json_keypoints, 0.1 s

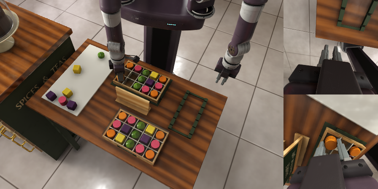R 339 -140 57, 0 0 -100, -92 -38 0, 38. L 291 354 113, 1 0 -100, -26 -97 0, 16. Base. Camera 952 122 939, -51 -12 -85, -24 97 0
{"right": {"points": [338.9, -140.1, 177.3, 365.6, -129.2, 57.3, 311.8, -151.3, 57.4]}, "left": {"points": [290.7, 353.8, 232.5, 286.8, 336.4, 112.5, 296.1, 371.5, 112.6]}, "base": [0.0, 0.0, 0.000]}

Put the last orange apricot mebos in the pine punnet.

{"right": {"points": [338.8, -139.9, 166.2, 364.3, -129.4, 46.2, 313.2, -150.4, 46.2]}, "left": {"points": [290.7, 353.6, 232.6, 286.8, 336.3, 112.5, 296.1, 371.4, 112.6]}, "base": [-0.1, 0.0, 0.000]}
